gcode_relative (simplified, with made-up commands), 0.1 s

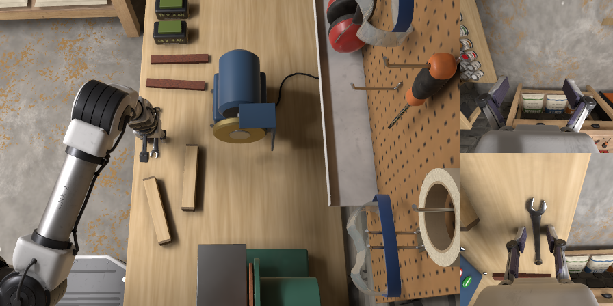R 544 -387 896, 7 0 -100, 0 100 0, 38. L 680 248 1103, 0 0 -100, 0 100 0, 96. Camera 22 -674 2200, 34 4 -94, 0 -100 -4

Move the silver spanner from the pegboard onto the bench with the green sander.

T1 G91 G1 X0.0 Y0.2 Z8.1
